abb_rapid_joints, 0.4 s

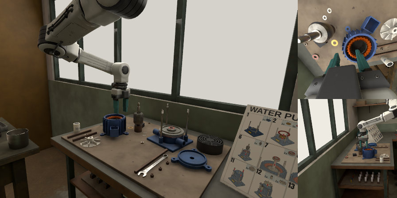R joints -117 75 110 99 -71 -73 90, 511 373 128, 0 0 -100, -98 -22 0, 52. Torso joints 567. Base. Camera 114 -444 378, 57 80 -20, 82 -58 4
MoveAbsJ [-116.9,75.0,110.2,98.8,-71.3,-73.2,89.9], vmax, fine, tool0;
g_MoveTo 52.1;
Set_torso [567.0];
Set_base [0.0,0.0,0.0];

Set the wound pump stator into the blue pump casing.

MoveAbsJ [-116.0,70.4,113.0,93.2,-67.7,-69.6,91.9], vmax, fine, tool0;
Set_base [-0.1,0.0,0.0];
